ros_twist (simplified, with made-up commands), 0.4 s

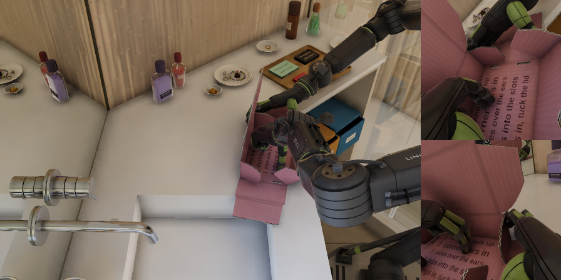R 442 -142 871, 3 82 -56, 99 4 12, 96, tips 15 -36 106, 21 131 106, 4 130 108, -13 131 105, -31 125 83. L 450 -35 866, 1 -1 -100, -58 82 -1, 71, tips 14 -2 124, 23 -88 125, 6 -87 124, -10 -40 65, -21 -39 58. Base. Camera 456 831 1715, 13 -72 -68, -98 -18 0

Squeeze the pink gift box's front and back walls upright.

right_twist: {linear: {x: 0.000, y: 0.005, z: 0.005}, angular: {x: 0.00, y: 0.06, z: -0.25}}
right_gripper: {position: 0.096}
right_thumb: {thumb_x: 0.000, thumb_y: 0.031, thumb_z: 0.026}
right_index: {index_x: 0.000, index_y: 0.000, index_z: 0.000}
right_middle: {middle_x: 0.000, middle_y: -0.034, middle_z: 0.029}
right_ring: {ring_x: 0.000, ring_y: -0.041, ring_z: 0.030}
right_little: {little_x: 0.008, little_y: -0.031, little_z: 0.033}
left_twist: {linear: {x: -0.001, y: -0.001, z: 0.000}, angular: {x: 0.00, y: 0.00, z: 0.00}}
left_gripper: {position: 0.068}
left_thumb: {thumb_x: 0.000, thumb_y: 0.000, thumb_z: 0.000}
left_index: {index_x: 0.000, index_y: 0.000, index_z: 0.000}
left_middle: {middle_x: 0.000, middle_y: 0.000, middle_z: 0.000}
left_ring: {ring_x: 0.000, ring_y: 0.000, ring_z: 0.000}
left_little: {little_x: 0.000, little_y: 0.000, little_z: 0.000}
cmd_vel: {linear: {x: 0.000, y: 0.000}, angular: {z: 0.000}}
